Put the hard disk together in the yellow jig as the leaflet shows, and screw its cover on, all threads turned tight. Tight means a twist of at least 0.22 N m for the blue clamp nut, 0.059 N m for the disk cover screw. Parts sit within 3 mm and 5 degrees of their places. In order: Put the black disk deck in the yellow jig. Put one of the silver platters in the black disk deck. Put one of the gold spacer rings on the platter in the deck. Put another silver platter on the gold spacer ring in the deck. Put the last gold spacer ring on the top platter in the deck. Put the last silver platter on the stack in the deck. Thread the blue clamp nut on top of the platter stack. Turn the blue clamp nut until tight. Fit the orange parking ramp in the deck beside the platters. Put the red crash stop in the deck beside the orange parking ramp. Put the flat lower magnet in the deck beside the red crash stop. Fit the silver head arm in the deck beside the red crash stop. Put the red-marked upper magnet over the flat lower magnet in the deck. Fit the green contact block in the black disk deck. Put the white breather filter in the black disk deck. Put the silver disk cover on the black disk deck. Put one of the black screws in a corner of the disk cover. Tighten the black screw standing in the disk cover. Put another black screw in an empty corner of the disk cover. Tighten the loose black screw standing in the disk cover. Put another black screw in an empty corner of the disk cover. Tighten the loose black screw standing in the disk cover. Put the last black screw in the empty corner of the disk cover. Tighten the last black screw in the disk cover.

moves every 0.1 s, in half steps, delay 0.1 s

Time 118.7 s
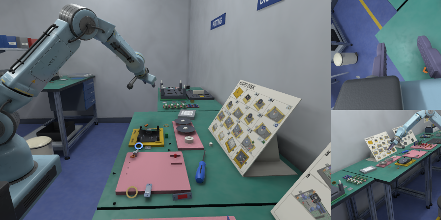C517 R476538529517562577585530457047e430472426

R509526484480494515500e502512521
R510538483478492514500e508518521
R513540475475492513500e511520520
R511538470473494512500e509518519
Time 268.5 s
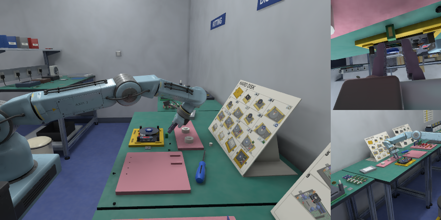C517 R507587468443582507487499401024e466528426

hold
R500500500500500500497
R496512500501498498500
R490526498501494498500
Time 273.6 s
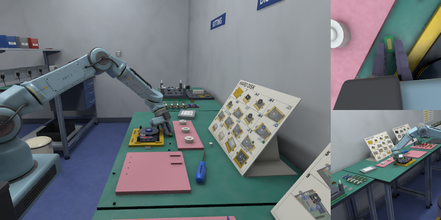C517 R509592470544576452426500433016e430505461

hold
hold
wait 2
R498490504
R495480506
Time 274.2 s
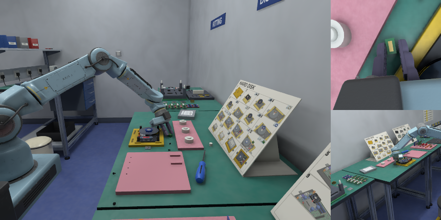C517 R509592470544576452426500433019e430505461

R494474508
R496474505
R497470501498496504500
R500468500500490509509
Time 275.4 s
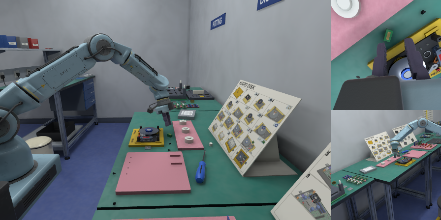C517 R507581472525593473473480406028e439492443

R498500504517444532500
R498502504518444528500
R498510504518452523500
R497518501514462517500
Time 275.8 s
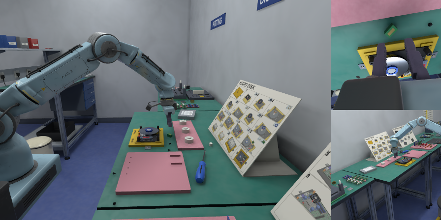C517 R507582473509599491518489402028e448492431

R498526499510474511500e528520471
R501526498506486505500
R501518498
R500506500
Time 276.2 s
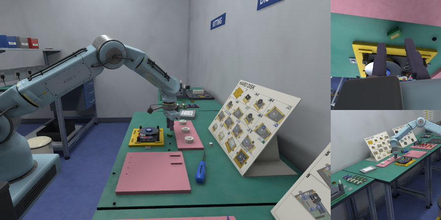C517 R507587473500600500539499408028e454496425

R500500500
hold
R500498500500502500500
R503488499500508500500
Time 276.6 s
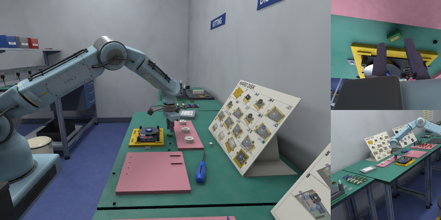C517 R507588473500600500539500408028e454496425

R503476497500518500500
R504476495500534500500
R503484497500548500500
R503494497500558500500
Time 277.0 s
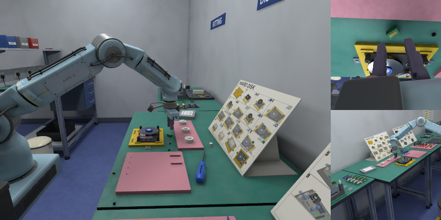C517 R508584472501600500525500403028e453494425

R503496499500564500500
R503500497499566502500
R503502499499566502500
R503502497500564500500e495500511
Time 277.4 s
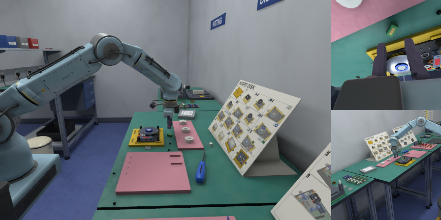C517 R508583472501600500479500402028e450493428

R503502499500564500500
R503510497500558500500
R503518497498546499500
R503526497500530500500
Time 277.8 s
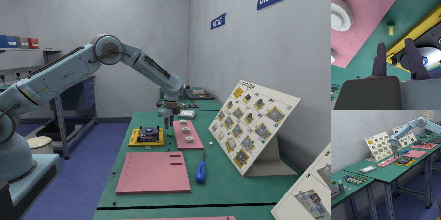C517 R509584471501600500437500422028e449494431

R503528497500514500500
R503520497
R500506500500502500500
hold
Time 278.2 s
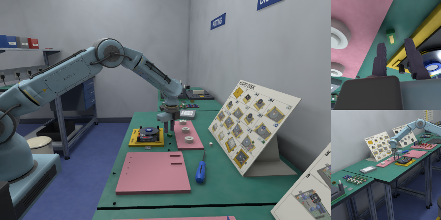C517 R510589471501600499426500432028e450497433

hold
R498512499500500500493
R499522497
R499524497
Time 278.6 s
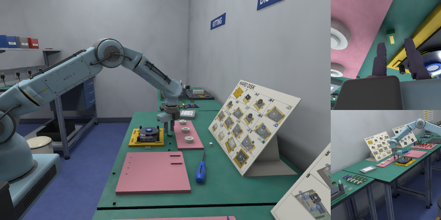C517 R510589471501600499426500433028e450497433

R498518499500500500496
R498510499
R496504498
hold
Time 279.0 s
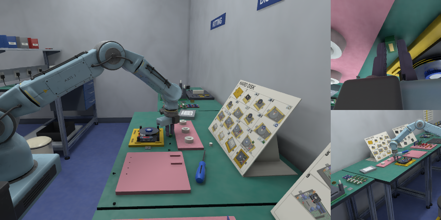C517 R509594470501600499426500433017e451498433

hold
hold
R500500500500500500483
hold
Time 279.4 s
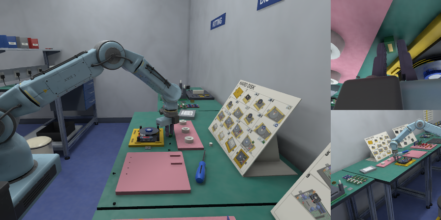C517 R509594470501600499426500433017e451498433

hold
hold
hold
hold
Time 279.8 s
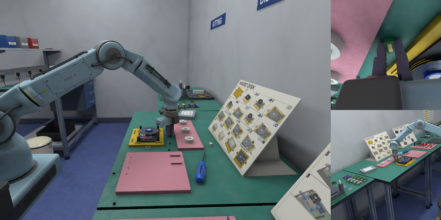C517 R509594470501600499426500433013e451498433

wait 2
R500484500
R500468500
R494458493500502500500e491472485
R488456488500506500500
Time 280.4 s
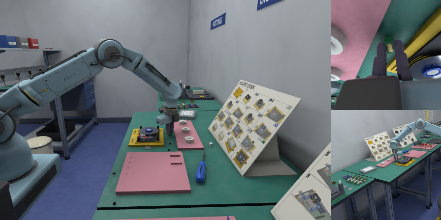C517 R509590470501600499426500433013e450496433

R480456480500518500500
R472460474500530500500
R466474467499544502500
R462488463499556502500
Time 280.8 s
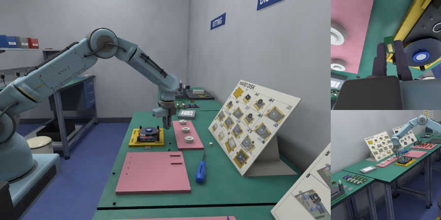C517 R506582467501600499420501441013e445487429

R462502463500560500500
R464510464500556500500
R471516472500542500500
R479516479500530500500
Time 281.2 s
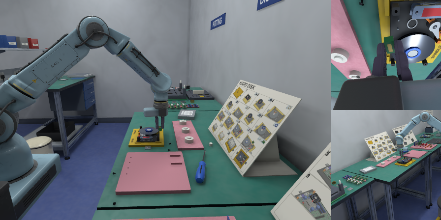C517 R497581458501600500402501482013e438480429

R488510488
R495504496500504500500
hold
hold
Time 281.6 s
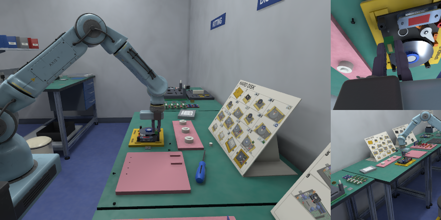C517 R494583455501600500400501496013e437478429

R502508501
R502516501499500502500
R499520502
R499518502
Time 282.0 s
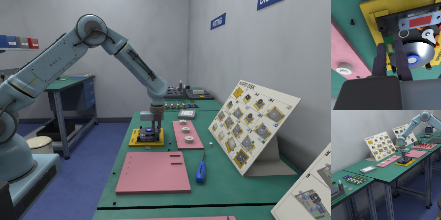C517 R494585455501600499400501496013e438479430

R500512500
hold
hold
hold
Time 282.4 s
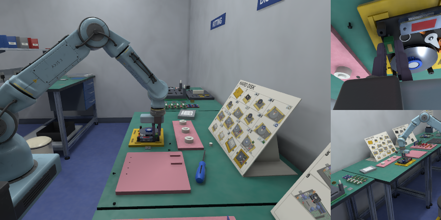C517 R494587455500600499400500496013e439481431

R500502500
R498506499e504502495
R498508499e503504497
R500510500e504504502
R500510500e504504502
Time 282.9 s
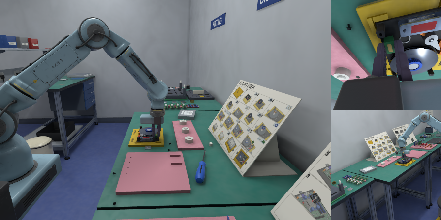C517 R494588455501600499400501496013e439481430

Re503502499
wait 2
R500504500
R500508500
R500512500
R500514500
hold
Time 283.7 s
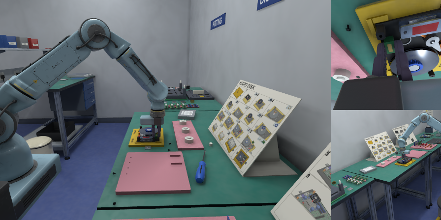C517 R494589455500600499400500496013e440482430

hold
R500516500
R500520500
hold
R499520502498500499500
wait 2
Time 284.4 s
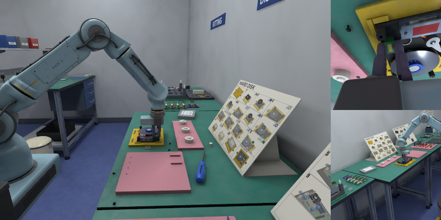C517 R494589455501600499400501496013e440482431

R500510500500500500510
R502502501500500500505
R502500501
hold
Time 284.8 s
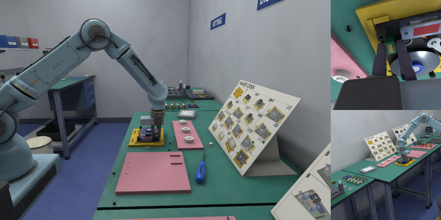C517 R494590455501600499400501496018e440482431

hold
hold
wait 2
R500486500
R503472499500498500509
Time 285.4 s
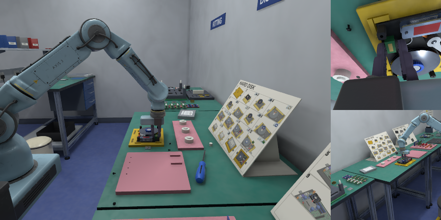C517 R494589455501600499400501496018e440482431

R519466497499490497500
R540468494498478495500
R566470490496462494500
R583472487495448491500
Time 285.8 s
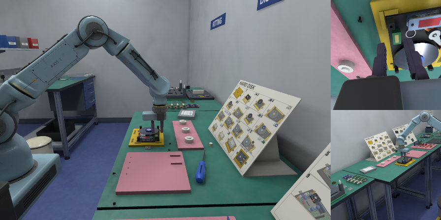C517 R497584455502600498400502491027e439480429

R596476486494440489500e540530474
R599480485490436487500e545538474
R601492486488436488500
R601504486487436490500
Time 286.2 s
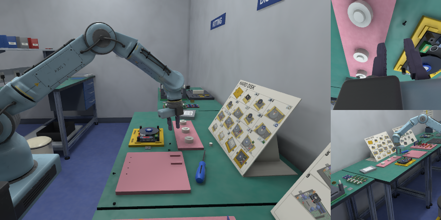C517 R518577452511599496415507447027e447486424

R599516485487436490500
R599524485485438489500
R587532486486448492500
R574536491489458495500
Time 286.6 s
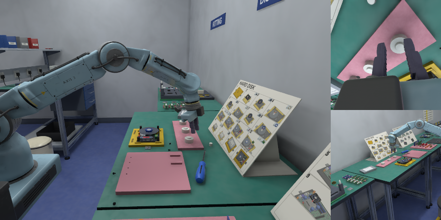C517 R539580449521598493450504413027e458502422

R553538493494474495500
R533536495497488497500
R516520498
hold
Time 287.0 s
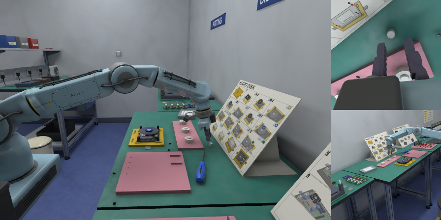C517 R551587447525597492470500405027e465518421

hold
hold
R498512499498500499493
R497524497
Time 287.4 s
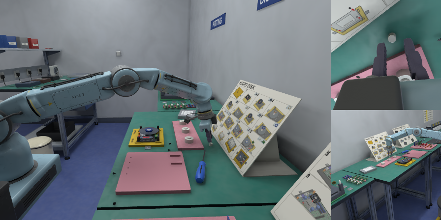C517 R552588447525596492470500404027e465520421

R499526497
R502518496500500500496
R502510496
R499504497
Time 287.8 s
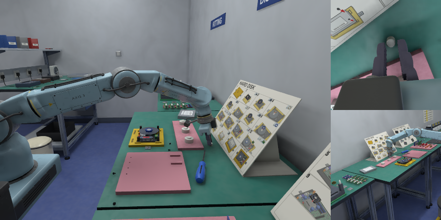C517 R552593447526596491471499404017e466521422

hold
hold
hold
R500500500500500500483
hold
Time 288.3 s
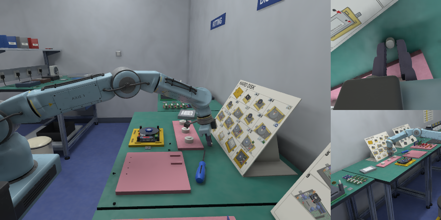C517 R552593446525596491471499404017e466521421

hold
hold
hold
hold
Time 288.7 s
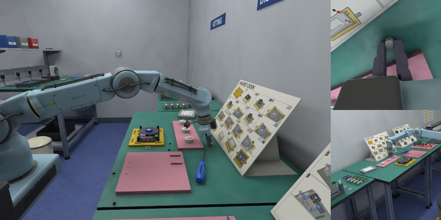C517 R552593446525596491471499404013e466521421

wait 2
R497484501
R493468501
R486458502
R476458505499504502500
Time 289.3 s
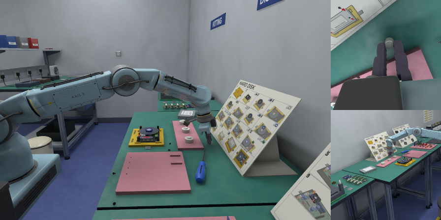C517 R551590446526596491471499404013e465518421

R457452509501514503500
R433452512501524503500
R410460515501532503500e448406514
R395470519501540503500e438408521
